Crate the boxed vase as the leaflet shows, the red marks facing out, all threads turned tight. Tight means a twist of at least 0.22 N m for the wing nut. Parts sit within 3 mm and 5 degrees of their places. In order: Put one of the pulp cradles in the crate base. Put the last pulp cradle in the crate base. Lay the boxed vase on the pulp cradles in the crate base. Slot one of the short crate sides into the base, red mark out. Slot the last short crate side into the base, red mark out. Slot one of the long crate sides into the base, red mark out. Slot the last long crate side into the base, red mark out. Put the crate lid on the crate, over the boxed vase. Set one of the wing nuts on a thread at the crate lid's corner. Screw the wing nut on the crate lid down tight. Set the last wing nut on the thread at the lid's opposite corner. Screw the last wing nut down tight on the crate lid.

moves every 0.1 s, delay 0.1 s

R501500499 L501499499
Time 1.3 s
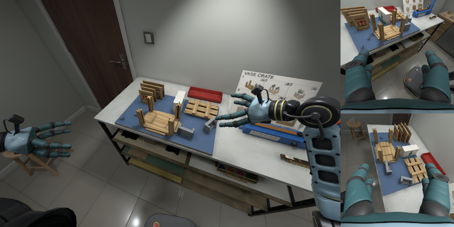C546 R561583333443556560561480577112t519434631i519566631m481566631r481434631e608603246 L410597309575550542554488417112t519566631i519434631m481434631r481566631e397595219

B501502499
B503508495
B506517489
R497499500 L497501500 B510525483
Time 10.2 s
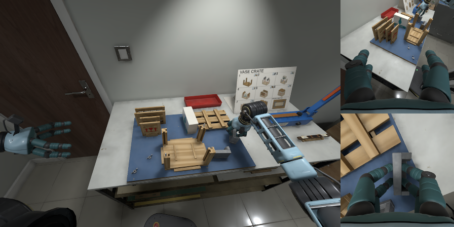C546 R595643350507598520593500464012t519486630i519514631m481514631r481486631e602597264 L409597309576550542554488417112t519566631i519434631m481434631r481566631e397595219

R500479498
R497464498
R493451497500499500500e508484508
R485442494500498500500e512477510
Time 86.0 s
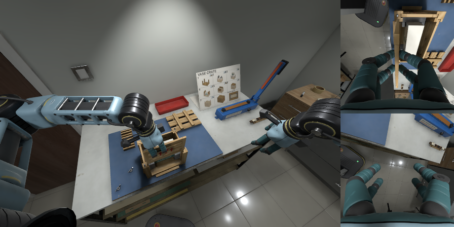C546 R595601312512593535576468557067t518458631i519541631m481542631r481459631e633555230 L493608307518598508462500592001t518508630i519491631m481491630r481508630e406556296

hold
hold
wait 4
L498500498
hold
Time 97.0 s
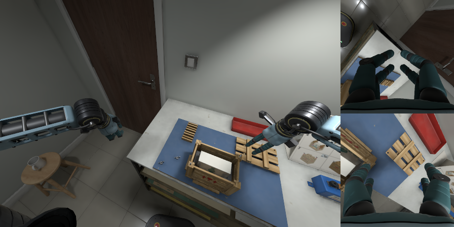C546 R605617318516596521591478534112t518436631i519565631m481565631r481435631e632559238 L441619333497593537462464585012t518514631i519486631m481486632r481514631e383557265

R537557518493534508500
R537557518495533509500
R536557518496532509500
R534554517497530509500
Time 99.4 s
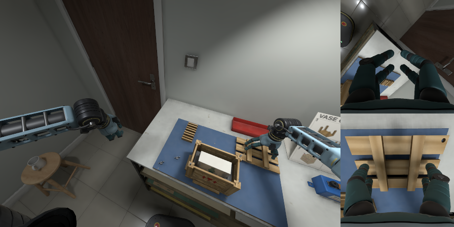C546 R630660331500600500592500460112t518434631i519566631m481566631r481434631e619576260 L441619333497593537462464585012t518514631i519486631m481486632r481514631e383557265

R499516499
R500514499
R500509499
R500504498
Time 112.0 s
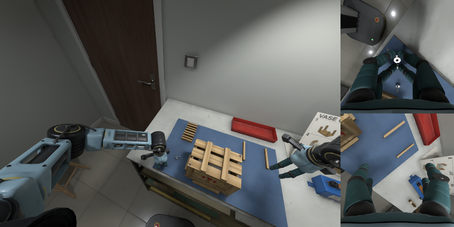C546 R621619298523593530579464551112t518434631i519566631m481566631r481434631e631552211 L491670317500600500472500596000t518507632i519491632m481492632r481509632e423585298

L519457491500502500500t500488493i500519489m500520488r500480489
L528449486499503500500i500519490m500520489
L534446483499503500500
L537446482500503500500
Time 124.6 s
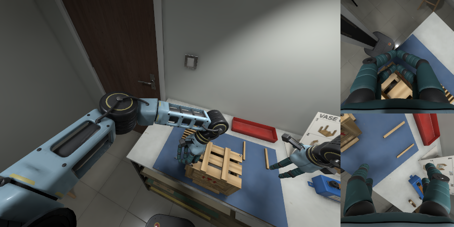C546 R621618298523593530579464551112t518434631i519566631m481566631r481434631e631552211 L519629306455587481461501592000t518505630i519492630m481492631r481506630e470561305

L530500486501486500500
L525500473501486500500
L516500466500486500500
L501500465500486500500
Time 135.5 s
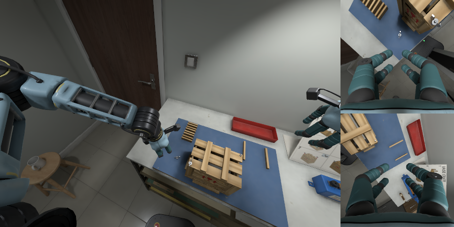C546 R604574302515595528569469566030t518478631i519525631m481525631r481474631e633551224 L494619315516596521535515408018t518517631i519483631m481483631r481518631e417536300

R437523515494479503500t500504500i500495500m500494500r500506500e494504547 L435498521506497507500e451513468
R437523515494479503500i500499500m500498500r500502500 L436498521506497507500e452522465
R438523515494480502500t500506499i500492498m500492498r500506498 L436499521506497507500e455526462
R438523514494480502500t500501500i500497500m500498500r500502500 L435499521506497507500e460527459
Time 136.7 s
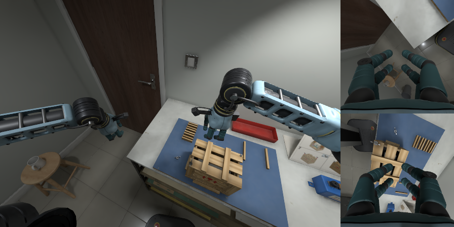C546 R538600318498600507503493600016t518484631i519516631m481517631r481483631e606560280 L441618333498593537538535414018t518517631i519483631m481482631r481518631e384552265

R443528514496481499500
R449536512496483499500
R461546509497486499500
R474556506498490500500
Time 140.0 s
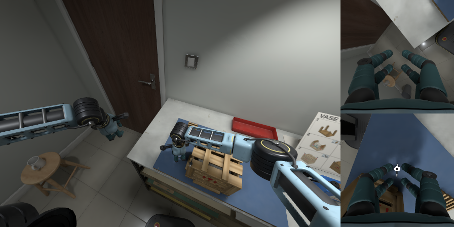C546 R515665324500600500479500598016t518484631i519516631m481517631r481483631e576586285 L441618333498593537538535414018t518517631i519483631m481482631r481518631e384552266

R501511499
hold
R501501499
hold
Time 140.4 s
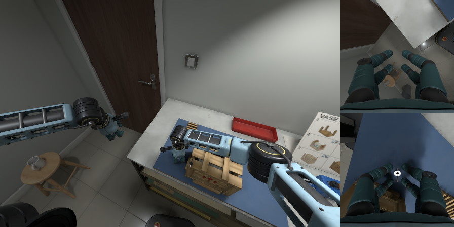C546 R515669324500600500482500598016t518484631i519516631m481517631r481483631e575588284 L441618333498593537538535414018t518517631i519483631m481482631r481518631e384552266

hold
Rt500505500i500495500m500495500r500506500
hold
Rt500505500i500495500m500495500r500506500
Rt500505500i500495500m500495500r500506500
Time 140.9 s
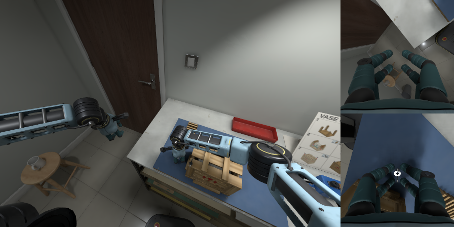C546 R515670324500600500482500598009t518488631i519513631m481513631r481488631e575588284 L441618333498593537538535414018t518517631i519483631m481482631r481518631e384552266

Rt500505500i500495500m500495500r500506500
Rt500505500i500495500m500495500r500506500
Rt500505500i500495500m500494500
Rt500503498i500495497m500494497r500506497
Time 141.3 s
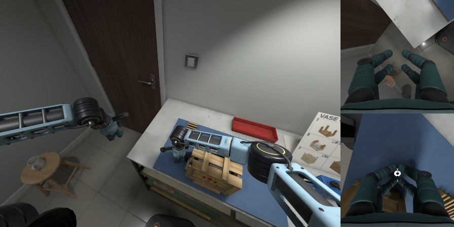C546 R515669324500600500482500598001t518492632i519509632m481509632r481492632e575588284 L441618333498593537538536414018t518517631i519483631m481482631r481518631e384552266

Rt500508495i500487493m500487493r500513493
Rt500512493i500480489m500481489r500520488
R501493499
R501482498
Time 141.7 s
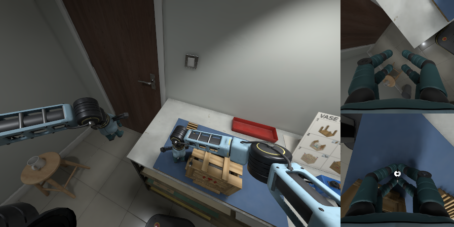C546 R515669324500600500482500598000t518494630i519508631m481508631r481494631e575588284 L441618333498593537538535414018t518517631i519483631m481482631r481518631e384552266

R502466498500501501500
R504451498500502501500
R507441498500503500500
R511436497500505500500e521477504
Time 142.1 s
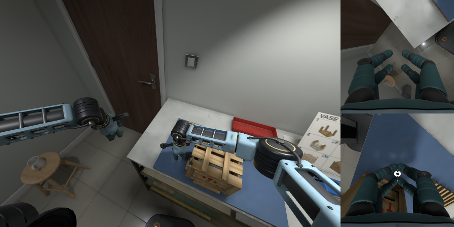C546 R516658324499600500483500599000t518494630i519507631m481508631r481494631e579584285 L441618333498593537538535414018t518517631i519483631m481482631r481518631e384552266

R516435496499508500500
R522436495499511500500
R531441494499515499500
R540447492499519499500
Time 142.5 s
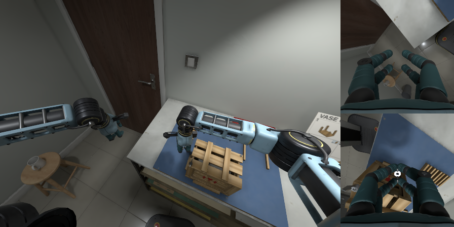C546 R521636323499600500493500600000t518494630i519507631m481508631r481494631e587576286 L441618333498593537538535414018t518517631i519483631m481482631r481518631e384552266

R549456490499524500500
R557466488499528500500
R562478487499531500500
R566488487499533499500
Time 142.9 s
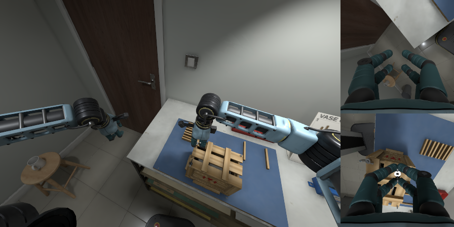C546 R537622320499600500521500598000t518494630i519507631m481508631r481494631e601569281 L441618333498593537538535414018t518517631i519483631m481482631r481518631e384552266

R567496487499534499500
R567501487499534499500
R567505486500534500500
R567507486500534500500
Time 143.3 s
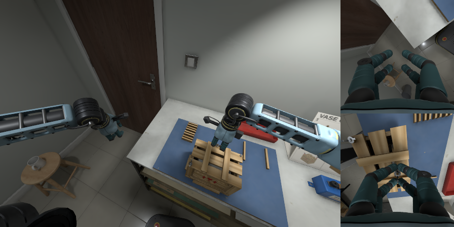C546 R559620316499600500557500582000t518494630i519507631m481508631r481494631e616567268 L441618333498593537538535414018t518517631i519483631m481482631r481518631e383552266

R563508487500532499500
R557509488499528499500
R544512490499522499500
R530515493500515499500
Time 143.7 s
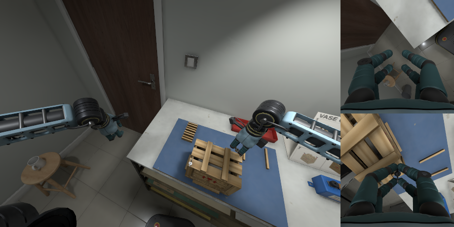C546 R580623312499600500583500556000t518494630i519507631m481508631r481494631e626565253 L441618333498593537538536414018t518517631i519483631m481482631r481518631e383552266

R516515496500508499500
hold
R501505499500501500500
R500501499
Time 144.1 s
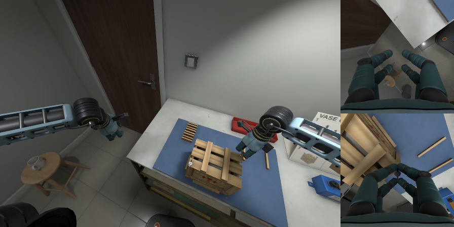C546 R586628311500600500588500547000t518494630i519507631m481508631r481494631e628565248 L441618333498593537538536414018t518517631i519483631m481482631r481518631e383552266

hold
hold
R500500499
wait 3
Rt500510495m500481489
R499499499
hold
hold
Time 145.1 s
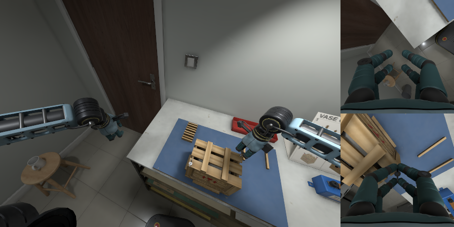C546 R586628311500600500588500547000t519494630i519507631m481507631r481494631e628566248 L441618333498593537538536414018t518517631i519483631m481482631r481518631e383552266

hold
R499500499
R499501499
R498503499
R498505499
R499506499
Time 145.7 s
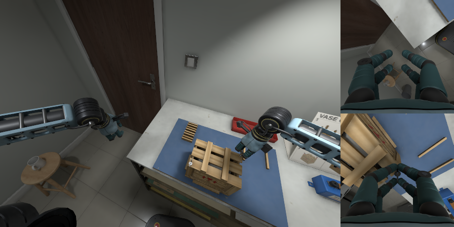C546 R586629312500600500588500547000t519494630i519507631m481507631r481494631e628566248 L441618333498593537538536414018t518517631i519483631m481482631r481518631e383552266

R500507499
R500507498
R500507498
R499506499
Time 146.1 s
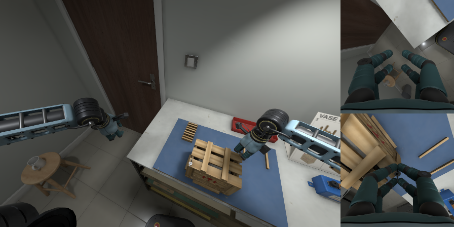C546 R586631312500600500588500547000t519494630i519507631m481508630r481494631e628567248 L441618333498593537538536414018t518517631i519483631m481482631r481518631e383552266

R499504499
R500499499
R499499499
hold
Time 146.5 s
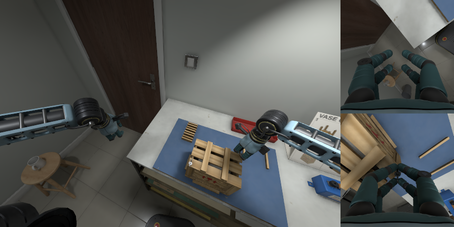C546 R586632312500600500588500547000t519494630i519507631m481508630r481494631e628567248 L441618333498593537538536414018t518517631i519483631m481482631r481518631e383552266

hold
hold
hold
R499500499500519500500
R499500499500539500500
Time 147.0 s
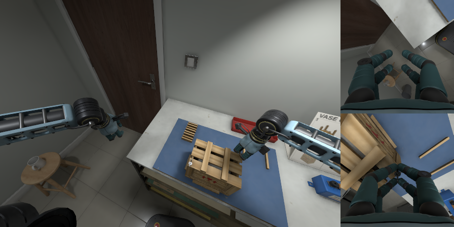C546 R585632312500600500589500546000t519494630i519507631m481508630r481494631e628567248 L441618333497593537538536414018t518517631i519483631m481482631r481518631e383552266

R499500499500554500500
R499500499500558500500
R499500499500559500500
R499500499500559500500
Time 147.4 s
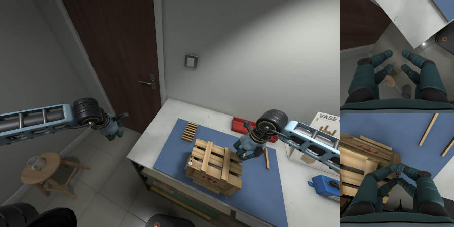C546 R585632312500600500598500480000t519494630i519507631m481508630r481494630e627568248 L441618333497593537538536414018t518517631i519483631m481482631r481518631e383552266

R499500499500560500500
R499500499500557500500
R498500499500541500500
hold
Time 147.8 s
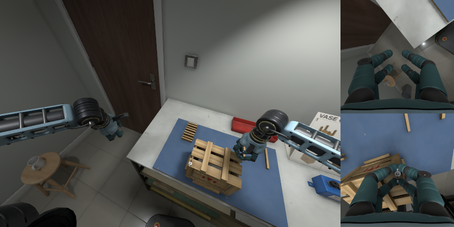C546 R586632312500600500567500426000t519494630i519507631m481508630r481494630e627569248 L441618333497593537538536414018t518517631i519483631m481482631r481518631e383552266

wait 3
R498499498t500507497i501486493m501485493r501513493
Rt500503499i500495498m500495498r500505498
R498498499t500499500i500501500m500501500r500499500
R498497499t500497500i500503500m500503500r500497500
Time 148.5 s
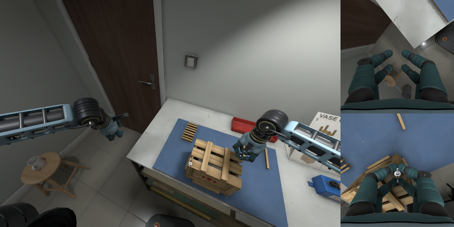C546 R585632312500600500562500421000t519493631i519508631m481509631r481493631e627569248 L441618333497593537538536414018t518517631i519483631m481482631r481518631e383552266

R499495498t500495500i500505500m500505500r500495500
R499493498t500493500i500505500m500505500r500493500
R500491499t500495500i500505500
R500491499i500502500m500502500
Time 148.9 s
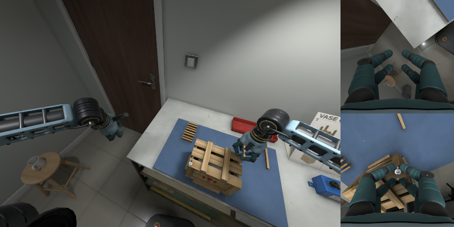C546 R585630311500600500562500421009t519487631i519513631m481514631r481488631e628568248 L441618333498593537538536414018t518517631i519483631m481482631r481518631e383552266

R500493499
R500496499
hold
hold
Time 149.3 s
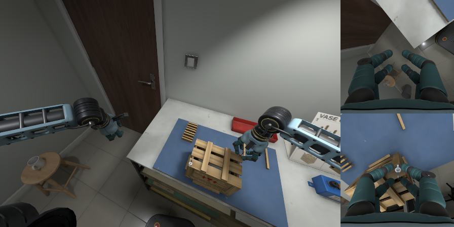C546 R585628311500600500562500421013t519486631i519515631m481515631r481486631e628568248 L441618333498593537538536414018t518517631i519483631m481482631r481518631e383552266

hold
R505497493505500493500t500504500i500495500m500495500r500504500
R509495487509500488500
R513494485513500483500i500495500r500504500
R514495487514500482500t500504500i500495500m500495500r500505500
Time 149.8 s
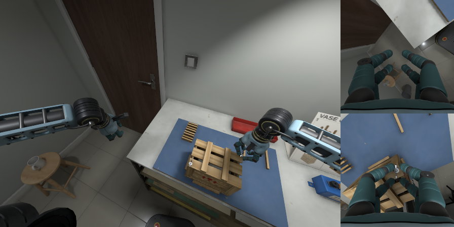C546 R587627310506600504562500421007t519488631i519512631m481512631r481488631e629567245 L441618333498593537538535414018t518517631i519483631m481482631r481518631e383552266

R514498493514500482500i500495500m500495500
R513501497513500482500t500504500i500495500m500495500r500505500
R509506499512500484500t500504500i500496500m500496500r500505500
R502510499511500486500t500501500i500499499m500499499r500501499
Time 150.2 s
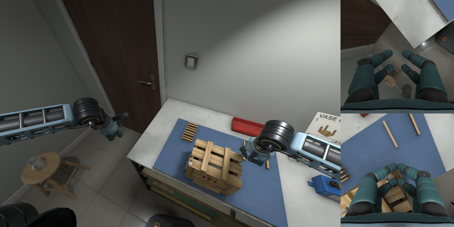C546 R593627308529593522562500421000t519492631i519507631m481507631r481492631e630566242 L441618333498593537538536414018t518517631i519483631m481482631r481518631e383552266

R489508497508496491500t500504499i500492497m500493497r500507497
R478505497504491495500i500493497m500493497r500506497e496506512
R470501505502487498500r500506498
R468500517500486500500m500494498
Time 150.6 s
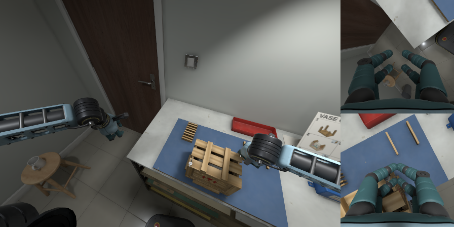C546 R590629308537588531565500424000t519493631i519506631m481506631r481494631e629569243 L441618333498593537538536414018t518517631i519483631m481482631r481518631e383552266

R475500527500486500500
R486500531500486500500t500503498r500504498
R502499528500486500500m500494498
R515499523501486501500t500502499m500494497r500504498
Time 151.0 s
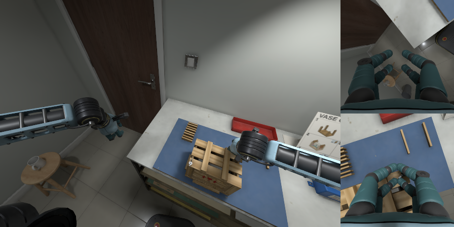C546 R582629315532587537577499436000t519493631i519506631m481507632r481494631e626571251 L441618333498593537538536414018t518517631i519483631m481482631r481518631e384552266

R527499510501486501500
R534500498501486501500i500495498
R534500485500485500500
R528501476500485500500m500497499r500505498
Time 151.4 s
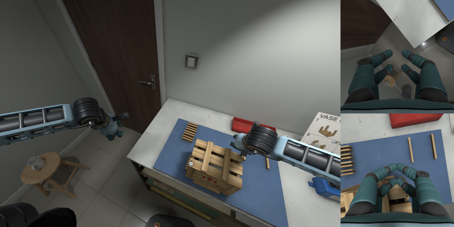C546 R588629321524588542586500449000t519493631i519505631m481504630r481492631e629568245 L441618333498593537538535414018t518517631i519483631m481482631r481518631e384552266

R513501470500486500500
R498500470500486500500
R482500475500486500500
R471500483500486500500r500506497
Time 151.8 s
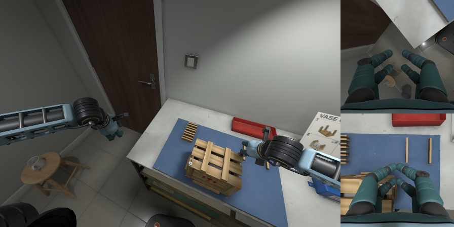C546 R593629313517587546594500465000t519493631i519505631m481505631r481491632e632562232 L441618333498593537538535414018t518517631i519483631m481482631r481518631e383552266

R464501494499486500500t500502499
R463501508500485500500m500496498
R472500521500486500500
R485500527500486500500i500496498
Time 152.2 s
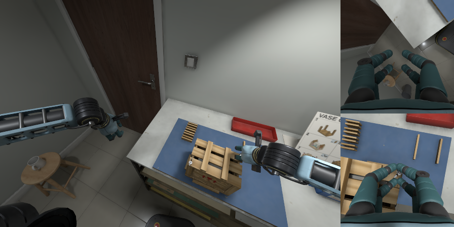C546 R583629311510587548598500481000t519492631i519505631m481506631r481494630e632564234 L441618333497593538538536415018t518517631i519483631m481482631r481518631e383552267

R500500527500486501500r500503499
R514500523500486501500
R528499513501486500500m500496498
R537499503501486500500
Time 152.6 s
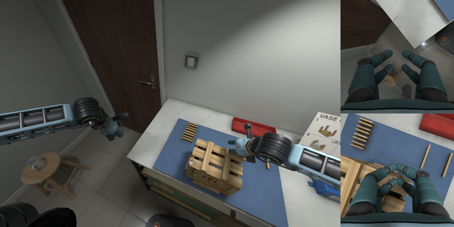C546 R580629319501588548600500498000t519492631i519505631m481506631r481493630e631565238 L441618333498593537538535414018t518517631i519483631m481482631r481518631e384552266

R535500491501486500500
R527500481500486500500
R512500473500486500500r500504498
R498500469500486500500t500502499
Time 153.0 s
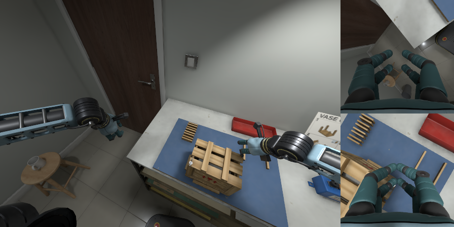C546 R591629319493587548599500514000t519492631i519505631m481506630r481492631e633560229 L441618333498593537538536414018t518517631i519483631m481482631r481518631e383552266

R481501471500486500500
R469502476499486500500
R463501489500485500500m500496498
R465500503500485500500
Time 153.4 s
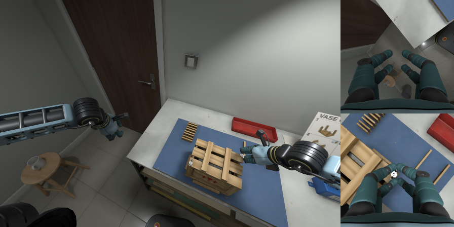C546 R587629310486587547595500530000t519492631i519505631m481507631r481495630e633557223 L441618333498593537538536414018t518517631i519483631m481482631r481518631e383552266

R474500516500486500500
R484499524500486501500m500495498
R502500528500486501500
R517500527500486500500
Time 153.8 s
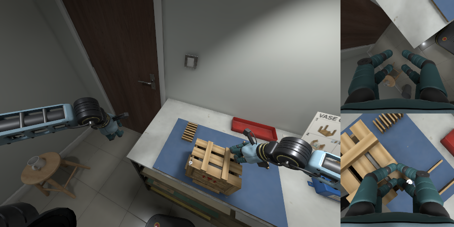C546 R577629314478587543589500546000t519492631i519505631m481506630r481493630e633561230 L441618334498593537538536414018t518517631i519483631m481482631r481518631e384552267

R528500519500486500500t500501499
R532500509500486500500
R529499494501486500500i500497498
R523499482501486500500t500502499i500497498
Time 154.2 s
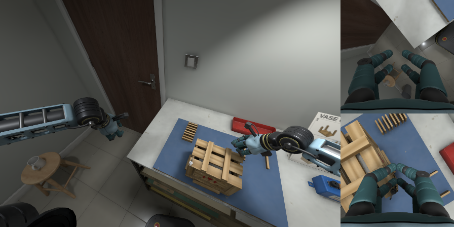C546 R584630321470588538580501560000t519492631i519505631m481506630r481492631e632562233 L441618333498593537538535414018t518517631i519483631m481482631r481518631e383552266

R511500472501486500500
R499501466500486500500
R484502466500485500500
R473501471499485500500r500501499
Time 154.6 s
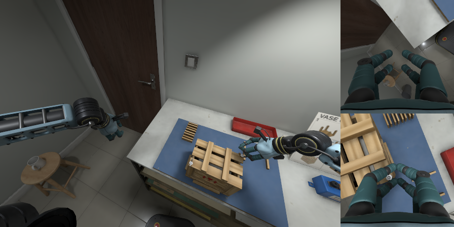C546 R589629314465587534569500572000t519492630i519505630m481507630r481495630e633559226 L441618333498593537538535414018t518517631i519483631m481482631r481518631e384552266

R468500484499485500500m500496498
R468499499500486500500
R474500514500486500500e498511530
R484500525500486500500
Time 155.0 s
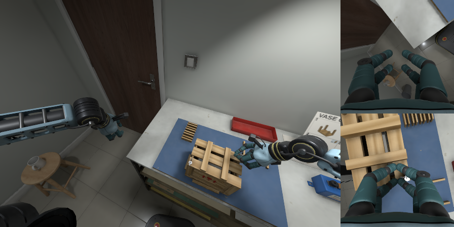C546 R579630308459587526554500584000t519492630i519505630m481506630r481493630e632560229 L441618334497593538538536414018t518517631i519483631m481482631r481518631e383552267

R499500531500486500500
R512500533500486500500
R523500524500486500500m500499500
R528499511501486500500
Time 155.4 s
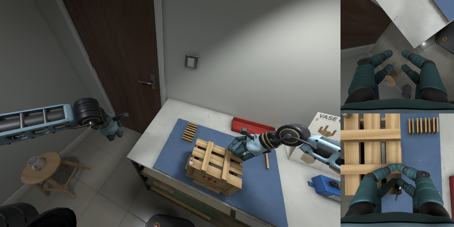C546 R579630318455587518539501592000t519492630i519505630m481505629r481492630e631564240 L441618333498593537538536414018t518517631i519483631m481482631r481518631e384552266

R528499494501486500500
R524499484501487500500
R515498486500491500500m500497499r500504499
R507497494499495498500m500497499
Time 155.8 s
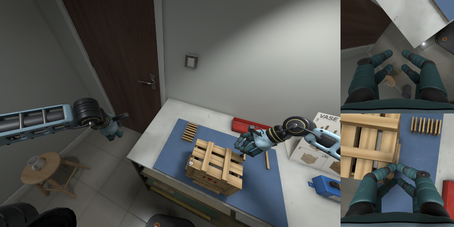C546 R586630318453587512525500597000t519492630i519505630m481506630r481493630e631563239 L441618333498593537538536414018t518517631i519483631m481482631r481518631e384552266

R499493501498498492500
R495489504497499486500
R495489503497500487500
Ri500496499
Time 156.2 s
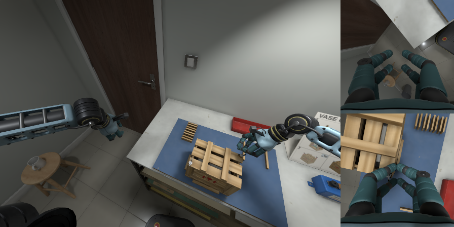C546 R587627317461592508520500598000t519492630i519505630m481506630r481493630e630563241 L441618333497593537538536414018t518517631i519483631m481482631r481518631e383552266

hold
R500499499500500499500
hold
Ri500496498
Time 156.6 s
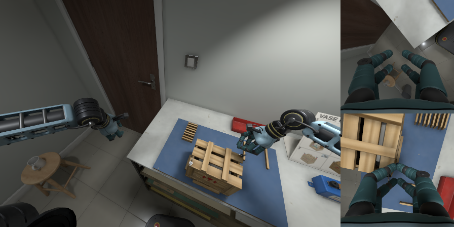C546 R587626318465593507521500598000t519492630i519505631m481506630r481493630e630563242 L441618333498593537538536414018t518517631i519483631m481482631r481518631e383552266

R497500496500500499500i500498498m500498499r500502499
R492500491500500497500t500497500i500503499m500503500r500497500
R488500486499500495500t500493501i500510501m500509501r500491501
R486500483499500493500t500492501i500511501m500511501r500490501
